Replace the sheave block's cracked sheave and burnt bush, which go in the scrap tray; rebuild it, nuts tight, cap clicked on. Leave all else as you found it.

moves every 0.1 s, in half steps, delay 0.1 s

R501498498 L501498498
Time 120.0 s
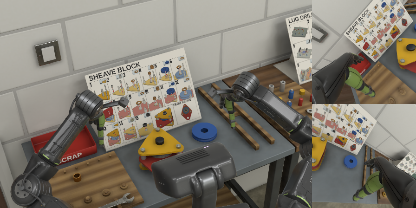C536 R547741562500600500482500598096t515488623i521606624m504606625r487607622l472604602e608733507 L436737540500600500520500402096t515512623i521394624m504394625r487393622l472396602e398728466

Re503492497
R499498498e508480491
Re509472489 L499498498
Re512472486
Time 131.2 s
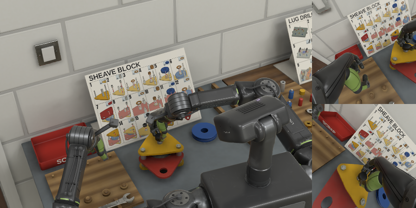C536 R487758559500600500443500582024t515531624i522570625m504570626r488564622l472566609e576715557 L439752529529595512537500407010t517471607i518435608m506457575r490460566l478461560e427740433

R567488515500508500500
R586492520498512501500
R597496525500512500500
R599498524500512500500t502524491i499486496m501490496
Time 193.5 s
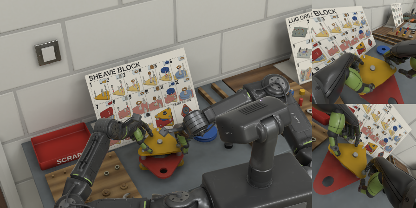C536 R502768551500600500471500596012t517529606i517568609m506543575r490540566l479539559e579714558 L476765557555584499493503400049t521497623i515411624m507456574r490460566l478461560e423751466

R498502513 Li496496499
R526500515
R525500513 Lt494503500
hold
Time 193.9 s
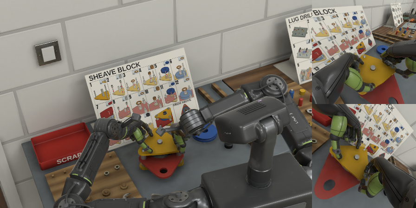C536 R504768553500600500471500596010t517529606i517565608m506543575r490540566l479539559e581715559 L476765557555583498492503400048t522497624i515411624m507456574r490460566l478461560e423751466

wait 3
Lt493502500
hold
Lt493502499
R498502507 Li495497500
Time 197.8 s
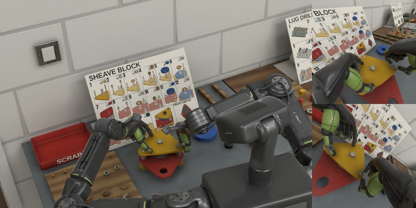C536 R505768552500600500471500596011t517529606i517566608m506543575r490540566l479539559e582715560 L476765557555583499493504400049t521498624i514411624m507456574r490460566l478461560e423750466

R451500504t501500500 Lt495500500
R483502526
R520502538 Li496498499
R545500524
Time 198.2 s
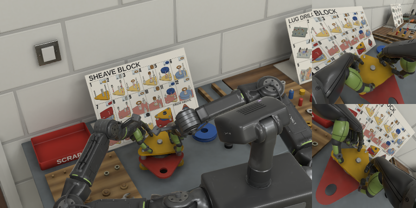C536 R500768554500600500471500596010t518529606i517565608m506543575r490540566l479539559e578716558 L475765557555583499493504400048t522497624i515410624m507456574r490460566l478461560e423751466

R551500503t497501500 Lt493501500
R526500488
R484500474 Li496499500
R455500482 Lt494500500
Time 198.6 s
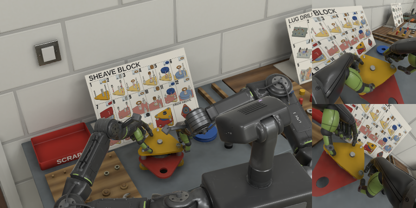C536 R505768552500600500471500596011t517528606i517566608m506543575r490540566l479539559e582715560 L476765557555583499493503400049t521498624i515411623m507456574r490460566l478461560e423750466

R451500503
R482502524
R522500537
R547500525 L506534500
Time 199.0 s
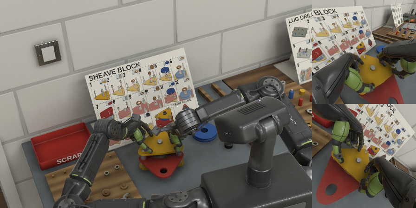C536 R500768554500600500471500596010t517528606i517565608m506543575r490540566l479539559e578715558 L475765557555583499493503400049t522497623i515410624m507456574r490460566l478461560e423751466

R550500506
R522500489 Lt493501501
R483500472 Li496500501
R454500481
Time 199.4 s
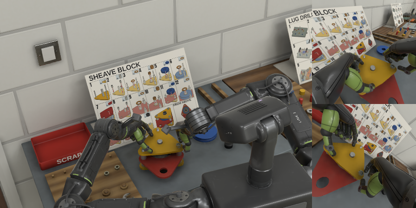C536 R506768553500600500471500596010t517528607i517565608m506543575r490540566l479539559e585715561 L476765557555583499493503400049t522497624i515411624m507456574r490460566l478461560e423750466

R451500503 Lt495500500
R483502526 Lt494500500
R522500537
R547500525 Li496499499
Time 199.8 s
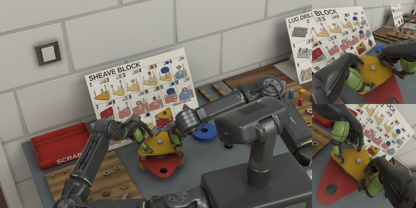C536 R501768555500600500471500596011t519528607i517565608m506543575r490540566l479539559e580715559 L475765557555583499493504400048t522497624i515411625m507456574r490460566l478461560e423750466

R552500505
R522500489
R481500472
R454500481 Lt494500500
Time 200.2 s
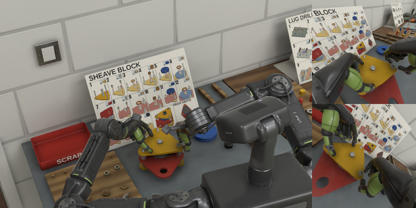C536 R506768553500600500471500596010t517528607i517565608m506543574r490540566l479539559e585715561 L476765557555583499493503400049t522498624i515411624m507456574r490460566l478461560e423750466

R453500502
R485502526
R522502537 Lt493500500
R546500526 Lt493500500
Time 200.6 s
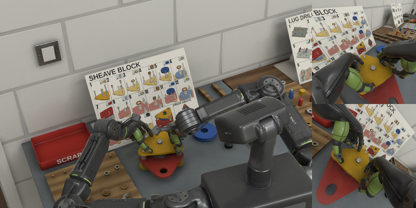C536 R500768554500600500471500596011t517528607i517565608m506543575r490540566l479539559e578715558 L475765557555583499493503400048t523497624i515410624m507456574r490460566l478461560e423751466

R550500508
R519500500
R479500492
R472500492 Lt494499500
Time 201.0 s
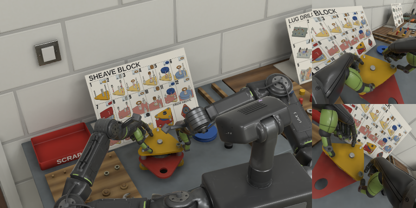C536 R505768554500600500471500596010t517528607i517565608m506543575r490540566l479539559e583715560 L476765557555583499493503400049t522497624i515411624m507456574r490460566l478461560e423750466

Lt494498500
hold
hold
Lt494498500
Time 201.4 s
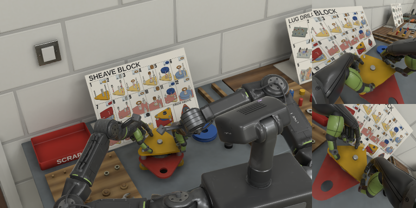C536 R503767553500600500471500596010t517529607i517565608m506543575r490540566l479539559e581715559 L476765557555583499493504400048t522496623i515410624m507456574r490460566l478461560e423750466

hold
Lt494497500i495500499
hold
R504502505
R517500507 Lt494497500
R527500506 Li496502501
R512500490 Lt495496501
